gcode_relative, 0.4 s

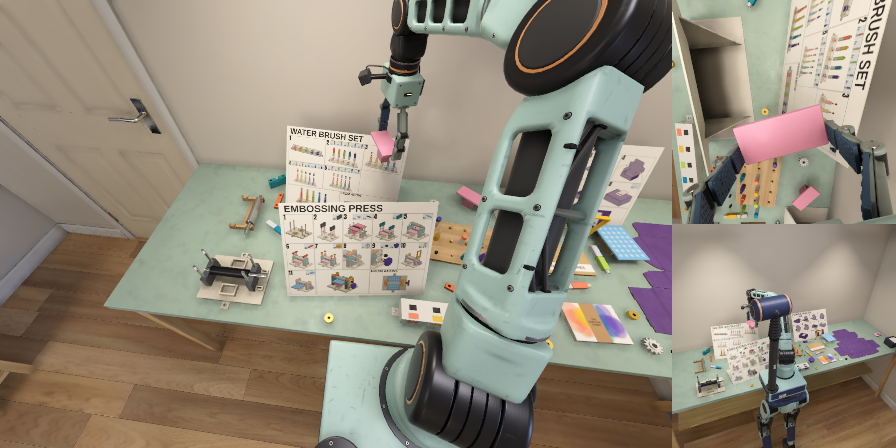R 600 60 340, 1 0 -100, 95 30 1, 109. Base. Head 6 53. Camera -6 143 755, 60 6 -80, 11 -99 0

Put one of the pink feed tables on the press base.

G91 G1 X-59.1 Y104.8 Z0.1 A-0.2 B-0.2 C17.3 S99.0
